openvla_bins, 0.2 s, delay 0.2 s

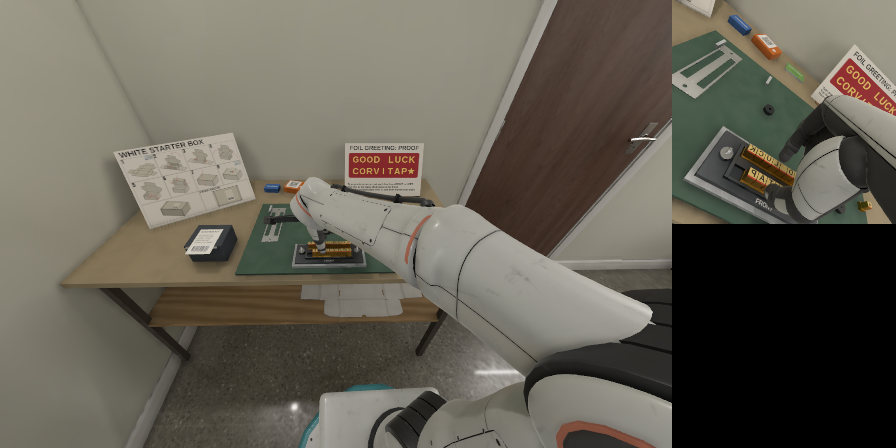R -40 56 709, 5 73 68, 3 -69 73, 19, tips 22 39 176, 22 98 178, 9 62 101, -14 57 89, -31 56 80. Base. Head -3 40. Camera 590, 0 -77 -64

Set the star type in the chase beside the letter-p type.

163 122 135 129 126 128 34 128 128 128 128 128 128 128 128 129 128 127 129 128 129 129 128 128 128 128 128
